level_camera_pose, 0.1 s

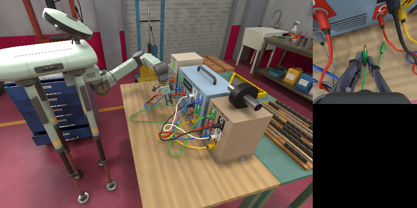R 87 613 895, 26 97 -1, -1 0 -100, 15. Base. Camera 1549, 0 57 82, 100 0 0
R522653474526597499499500400015 B500500500

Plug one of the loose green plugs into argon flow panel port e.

R518642478527596500502500400000
